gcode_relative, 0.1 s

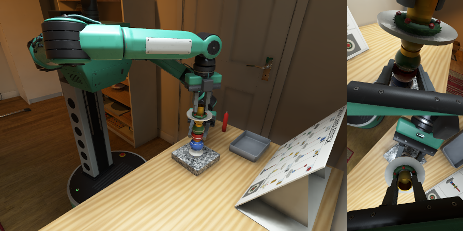R 674 -100 234, 0 0 -100, 68 73 0, 28. L 673 -100 118, 24 -92 -30, -97 -26 0, 45. Base. Camera 910 -691 541, -44 76 -48, 86 51 2

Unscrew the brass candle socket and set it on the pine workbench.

T1 G91 G1 X0.4 Y0.5 Z0.0 A-0.1 B0.3 C12.0 S0.0
T2 G91 G1 X0.0 Y0.0 Z0.0 A0.0 B0.0 C0.0 S35.0
